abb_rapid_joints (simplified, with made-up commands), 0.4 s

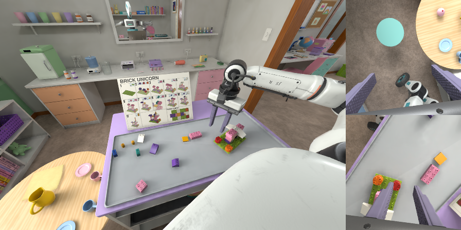R joints 99 95 -95 120 -89 94 107, 321 -449 134, 0 -1 -100, 99 13 0, 46. L joints -51 69 74 121 -91 114 -111, 255 500 180, 0 0 -100, 84 -55 0, 128. Torso joints 331. Base. Head -37 40. Camera 138 -51 530, 61 -46 -65, -60 -80 0
T_ROB_R: MoveAbsJ [98.8,95.4,-95.0,119.5,-89.1,93.9,106.6], v10, fine, tool0;
T_ROB_R: g_MoveTo 45.6;
T_ROB_L: MoveAbsJ [-50.6,69.5,73.5,120.8,-90.6,114.4,-111.1], v10, fine, tool0;
T_ROB_L: g_MoveTo 128.0;
Set_torso [331.5];
Set_base [0.0,0.0,0.0];
Set_head [-37.1,40.2];

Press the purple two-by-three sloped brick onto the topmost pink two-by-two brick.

T_ROB_R: MoveAbsJ [99.4,74.1,-100.8,117.6,-88.6,87.2,113.8], v400, fine, tool0;
T_ROB_L: MoveAbsJ [-50.6,69.4,73.4,120.7,-90.7,114.3,-111.2], v10, fine, tool0;
Set_torso [332.3];
Set_base [-0.1,0.0,0.0];
Set_head [-37.0,40.2];
